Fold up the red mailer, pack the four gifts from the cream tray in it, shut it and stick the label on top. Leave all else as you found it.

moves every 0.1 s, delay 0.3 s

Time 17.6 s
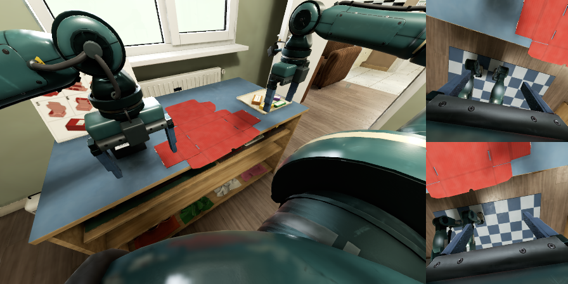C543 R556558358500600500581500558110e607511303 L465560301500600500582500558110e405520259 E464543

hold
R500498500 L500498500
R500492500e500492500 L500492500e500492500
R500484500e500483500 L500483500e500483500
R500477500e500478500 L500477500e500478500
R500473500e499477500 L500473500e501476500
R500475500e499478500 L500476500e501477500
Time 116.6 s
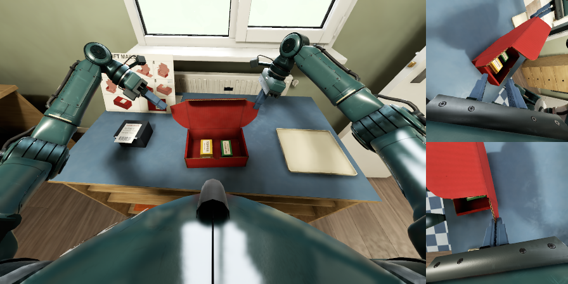C550 R544586367469595499497501600002e593552303 L456577358563577490541456420040e404563297 E500550

L500513512518523516500
L510513508513516511490
L519508504506507505500
L524504502
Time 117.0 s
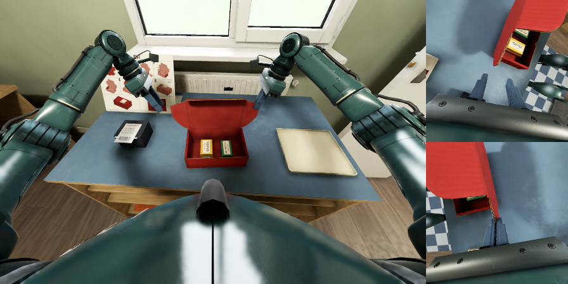C550 R544586367469595499497501600002e593552303 L453582364535594497510493401040e407558300 E500550

L526502501
L520502500500500500470
L509501500
hold
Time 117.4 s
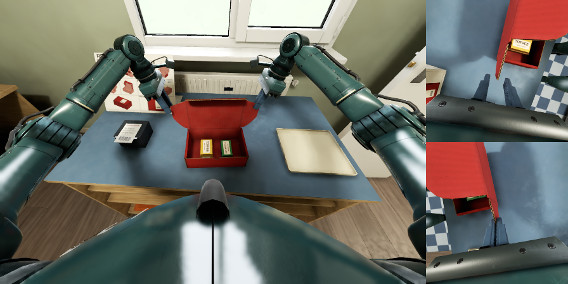C550 R544586367469595499497501600002e593552303 L462585365531595500504499400030e412559303 E500550

hold
hold
hold
hold
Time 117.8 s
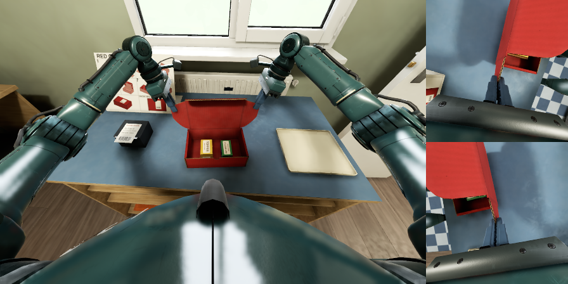C550 R544586367469595499497501600002e593552303 L465585365531595500504499400003e414559303 E500550

hold
R499500494500516500500 L501500494500484500500
R498500489500532500500e521508486 L503501488500468500500
R496500486500538500500e521506486 L505501485500463500500
R494500487500538500500 L507501486499463500500
R493500488500538500500 L509501488499462500500
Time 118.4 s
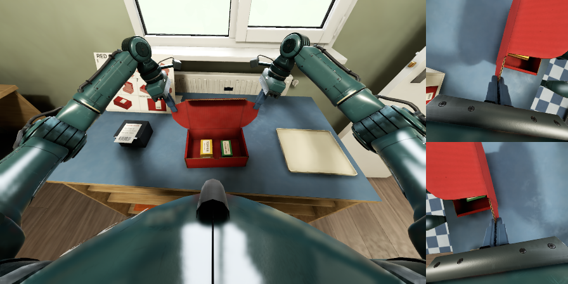C550 R543586366470595504514501599002e597554300 L465585364530595506520500402002e410562300 E500550

R491500489499538500500 L511501489499463500500e503506499
R490500491499538500500 L512501490499463500500
R489500492500538500500 L513501491499463500500e510500505
R488501491502538501500 L514502492501463500500e509496507
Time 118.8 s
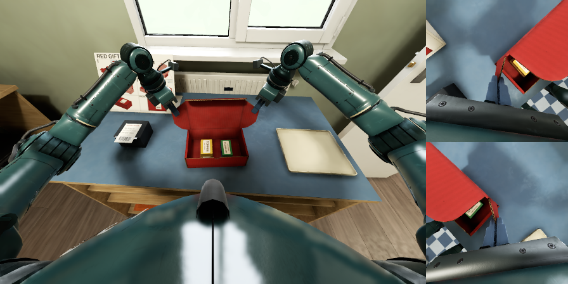C550 R541586360477595520565500576002e602556296 L468585358522595522570500429002e409566298 E500550

R488503490505537502500 L514504491505464499500e506494506
R489507486512533503500 L513508486512468498500e503503500
R491512481520528504500 L511513481519473497500
R496518478527517504500 L506519478526483497500
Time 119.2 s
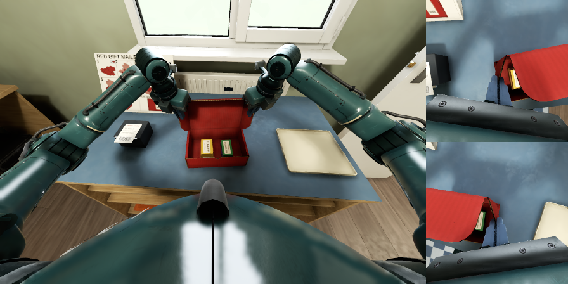C550 R535586356491594532596499529002e598559298 L474585354507594533597501477002e412565300 E500550

R500523477531508503500 L502524476531492498500e488532473
R503525479531501501500e521523469 L499526478530499501500
R504525483529498499516e518519470 L498526481528503503500
R503516488520497498500e511512479 L498519487519503502500
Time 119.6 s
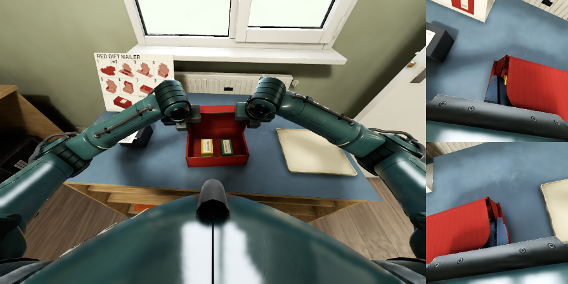C550 R532591349500581559600502497002e600566293 L477590347496581559600498508002e411571296 E500550

R500506492e504504492
R502495487501498498500
R505487476499496496500
R517485480495496503500
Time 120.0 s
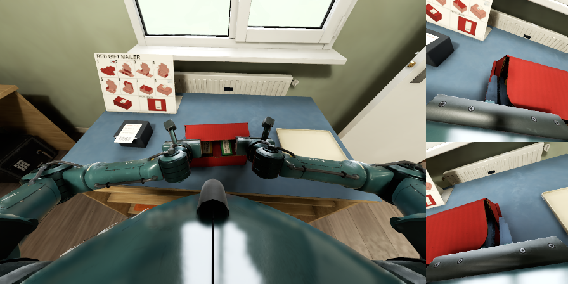C550 R533601340498551586600503501015e608574281 L477600339496550586600498506002e405581285 E500550

R531486495489499515482
R527487510483499519500
R511487520479496515500e520463494
R500487524477494512500
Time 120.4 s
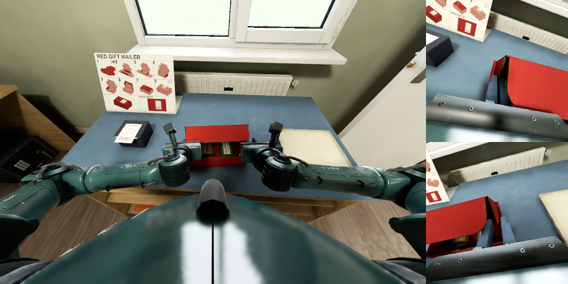C550 R536596333494552585600503505018e614571277 L477600339496550587600498506002e405581285 E500550

R495488526475493512500
R483493531473491511500e479499532
R470497535471488510500e463507546
R458504533472487509500
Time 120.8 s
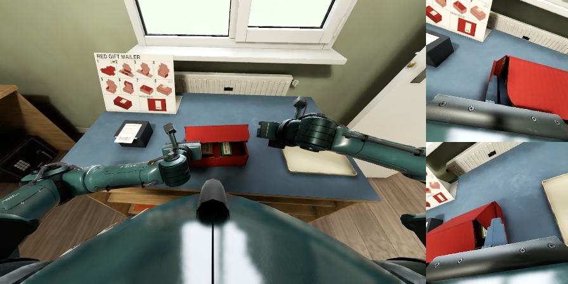C550 R543591340477571566596527504000e624556272 L477600339496550587600498506002e405581285 E500550

R449510529475488508500
R442520520481491506500
R439526511488494503500
R453525499494497501500
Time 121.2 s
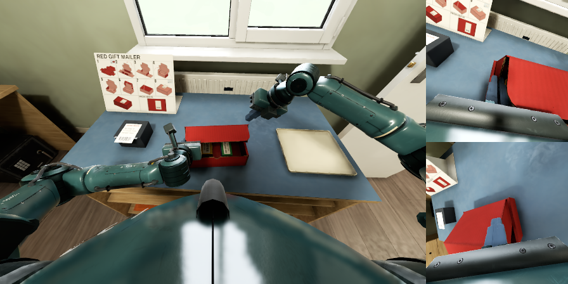C550 R529590357455586523589545504000e602557296 L477600339496550587600498506002e405581285 E500550

R472519490 L500502500500501499516
R489512491500501500500 L500500499
L500497497499500500500
R500503498 L499490486499502502500
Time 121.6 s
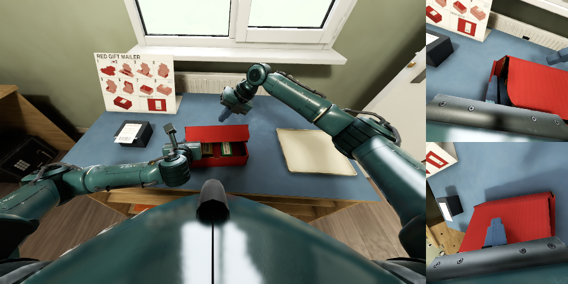C550 R506599360450586505587550503000e585562303 L477600339496550587600498505002e405581285 E500550

L497484474500505503500
L483484480496503495500
R500503498 L469486495490500483482
R500505497 L478478506489500474500e457471477
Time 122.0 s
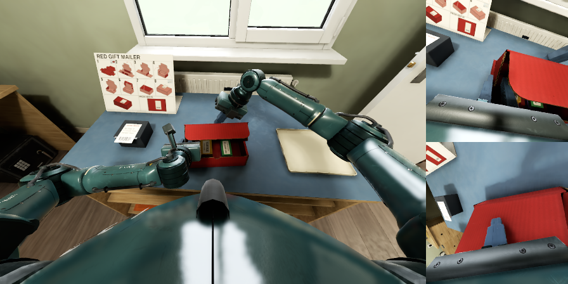C550 R505600358450586505586550503000e585562303 L477597334498550586600499503018e403581284 E500550

R500506495 L500468510490501472500e474474491
R501508494 L527476502493502476500e502497506
R501509494 L549494488496502481500e528521516
R501509494 L559507476498501488500e548535521
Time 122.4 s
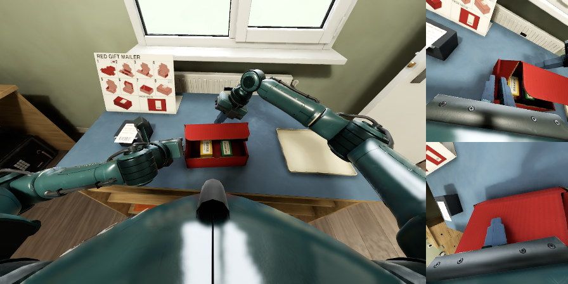C550 R505600358450586506586550503000e586562303 L469590332512558581597478502007e389573277 E500550

R501508494 L560510471499500495500e559536523
R501507495 L557512479e562528521
L554511492e558519517
L537508500e538510510
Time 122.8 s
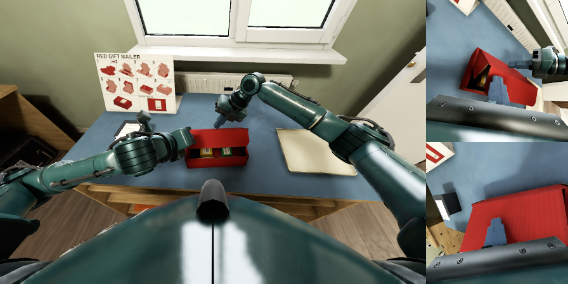C550 R504602356449586506586550503000e587563302 L486585328531558575587451502000e399578282 E500550

L516504500
L504501500
hold
hold
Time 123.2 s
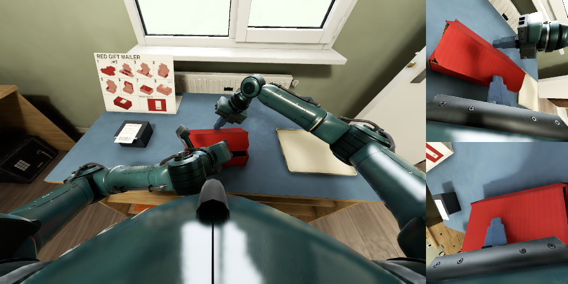C550 R504603355449586506586551503000e587564302 L508590322531558575587450503000e422588289 E500550

hold
hold
L501507510500499500500
L501514521
L500515525500499500500
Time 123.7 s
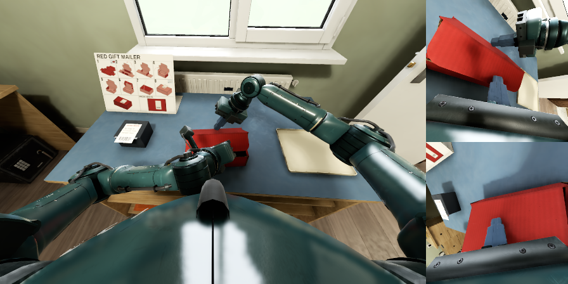C550 R505603355449586506586551503000e587564302 L509590322531558575587450503000e423588289 E500550

L499511523
L499506516
L500502509
hold
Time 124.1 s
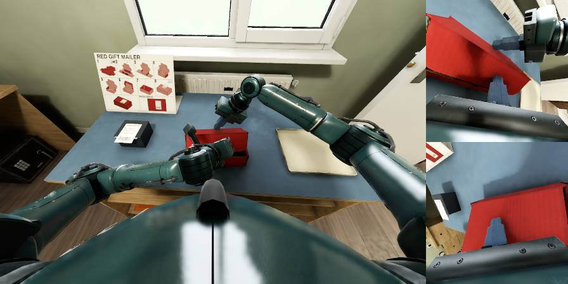C550 R505603355449586506586551503000e587564302 L509596331530558575587450504000e422588289 E500550

hold
hold
R501508495 L500509499501499500500e498501499
R501513492 L500518496
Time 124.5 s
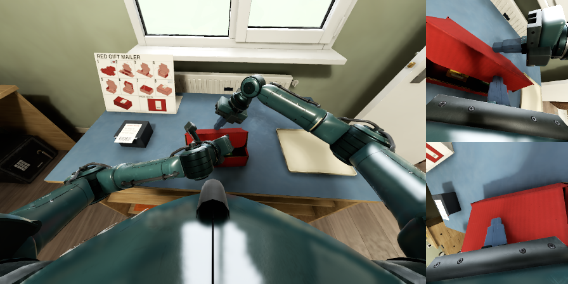C550 R504603355449586506586551503000e587564302 L509596333530558575587450504000e421588289 E500550

R501516491 L500522495500499500500
R501517492 L499523495
R501517493 L499520496
R501516494 L498514496
